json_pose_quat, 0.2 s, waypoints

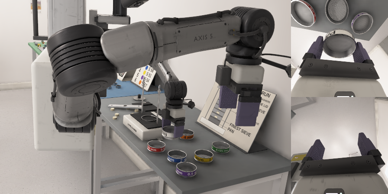R 386 -470 483, 0 0 -100, 0 -100 0, 94. L 400 194 159, 0 0 -100, 36 -93 0, 81. Base. Camera 107 -1140 721, 12 95 -30, 99 -11 5
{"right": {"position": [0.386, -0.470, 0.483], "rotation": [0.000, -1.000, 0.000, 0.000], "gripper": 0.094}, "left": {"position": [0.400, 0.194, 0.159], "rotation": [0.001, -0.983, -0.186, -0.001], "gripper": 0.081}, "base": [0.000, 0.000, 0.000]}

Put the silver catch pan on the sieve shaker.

{"left": {"position": [0.395, 0.207, 0.159], "gripper": 0.071}}
